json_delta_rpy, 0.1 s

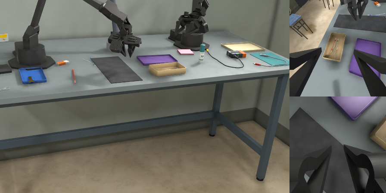R 285 -73 849, -24 30 -92, 78 62 0, 24. L 339 188 948, 21 -72 -66, -98 -13 -17, 66. Camera 1806 -864 1416, -78 46 -41, 48 87 6

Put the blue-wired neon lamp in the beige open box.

{"right": {"position": {"x": -9.4, "y": -14.8, "z": -0.3}, "rotation": {"roll": 0.1, "pitch": 0.8, "yaw": 3.7}}}
